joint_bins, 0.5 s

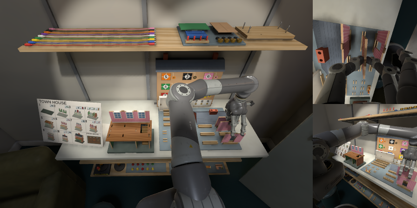R joints 9 78 -81 84 41 101 70, 440 -486 161, -8 2 -100, -98 21 8, 0, tips 0 -13 175, 30 98 175, 0 9 177, -30 100 175. Torso joints 776. Base. Camera 18 131 889, 68 -21 -70, -30 -96 0

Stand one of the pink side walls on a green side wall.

66 104 119 181 117 114 96 0 128 128 128 128 128 128 128 128 128 128 126 129 130 128 128 128
